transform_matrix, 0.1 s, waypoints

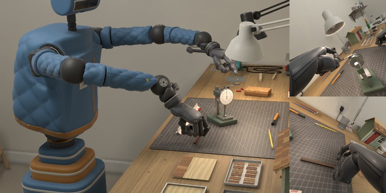R 721 -334 29, 6 12 -99, 96 -28 3, 9, tips 18 28 108, 26 64 109, 6 44 75, -13 40 67. L 788 -22 168, 31 -35 -88, -71 54 -46, 0, tips 35 -77 95, 30 -110 120, 6 -40 65, -13 -38 59. Camera 1065 -1885 668, -31 91 -29, 95 31 -5
right matrix: 0.277 0.959 0.064 0.721 0.951 -0.283 0.122 -0.334 0.135 0.027 -0.991 0.029; gripper: 0.009; thumb: 0.018 0.028 0.108; index: 0.026 0.064 0.109; middle: 0.006 0.044 0.075; ring: -0.013 0.040 0.067
left matrix: -0.635 -0.707 0.311 0.788 -0.768 0.536 -0.351 -0.022 0.081 -0.462 -0.883 0.168; gripper: 0.000; thumb: 0.035 -0.077 0.095; index: 0.030 -0.110 0.120; middle: 0.006 -0.040 0.065; ring: -0.013 -0.038 0.059

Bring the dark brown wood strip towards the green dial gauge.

right matrix: 0.276 0.959 0.063 0.720 0.952 -0.281 0.119 -0.334 0.132 0.028 -0.991 0.029; gripper: 0.010; thumb: 0.017 0.027 0.108; index: 0.026 0.063 0.109; middle: 0.006 0.044 0.074; ring: -0.013 0.040 0.066
left matrix: -0.644 -0.697 0.316 0.796 -0.761 0.540 -0.359 -0.026 0.079 -0.471 -0.878 0.166; index: 0.030 -0.110 0.121
